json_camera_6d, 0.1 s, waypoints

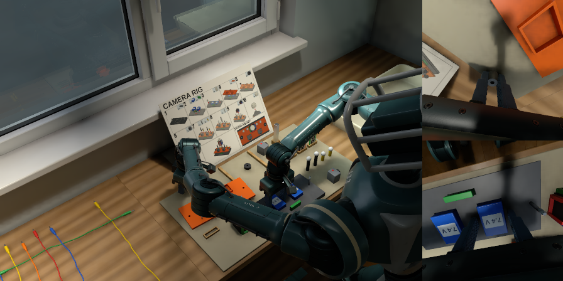R 216 201 1502, 5 75 66, -79 43 -43, 53. L -99 167 1585, -14 69 71, -38 62 -68, 16. Base. Camera 1188, -5 -75 -65
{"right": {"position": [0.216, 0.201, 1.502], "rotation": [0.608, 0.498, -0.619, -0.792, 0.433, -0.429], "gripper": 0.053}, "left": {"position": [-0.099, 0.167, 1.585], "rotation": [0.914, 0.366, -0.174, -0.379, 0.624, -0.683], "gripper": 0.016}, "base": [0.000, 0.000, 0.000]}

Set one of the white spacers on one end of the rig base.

{"right": {"position": [0.215, 0.189, 1.494], "rotation": [0.603, 0.496, -0.625, -0.796, 0.425, -0.430], "gripper": 0.054}, "left": {"position": [-0.095, 0.160, 1.575], "rotation": [0.914, 0.365, -0.176, -0.380, 0.624, -0.683], "gripper": 0.010}, "base": [0.000, 0.000, 0.000]}
